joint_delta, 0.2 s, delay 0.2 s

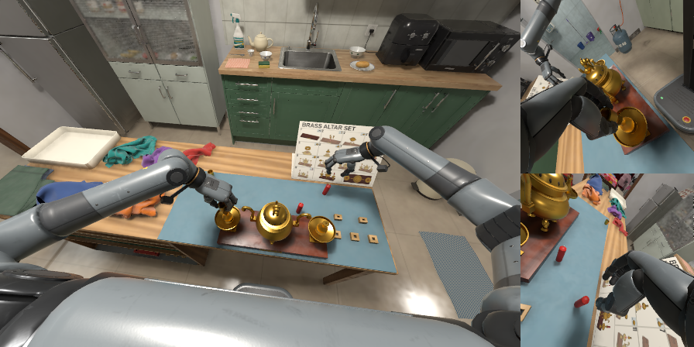R joints 44 57 -50 78 104 -60 -62, 608 -264 186, 0 0 -100, 27 96 0, 37, tips 17 20 123, 26 74 124, 6 74 125, -13 41 67. L joints 7 70 -28 133 87 -61 -47, 383 169 222, 2 0 -100, 3 100 0, 23, tips 17 -25 124, 25 -65 124, 6 -64 125, -14 -43 57. Torso joints 805. Base. Camera 124 8 771, 60 7 -80, 11 -99 0

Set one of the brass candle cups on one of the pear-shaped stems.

Rt500500500i500500500m500500500r500500500 L498494491497489504499485t501486497i500506498m500508497r500500500
